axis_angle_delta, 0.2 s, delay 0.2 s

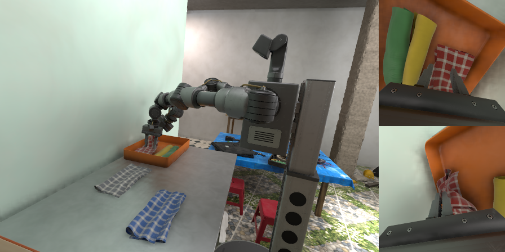R 731 -112 102, 64 9 -76, -76 -10 -65, 4. L 670 26 59, 9 2 -100, 96 27 10, 42. Base. Camera -1 984 452, 40 -89 -21, -90 -42 8

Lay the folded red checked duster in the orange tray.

right position: 0.0 0.0 0.0; rotation: 0.07 -0.99 0.10 0.1; gripper: 0.2
left position: 0.1 -0.4 -1.6; rotation: -0.43 0.90 0.10 1.0
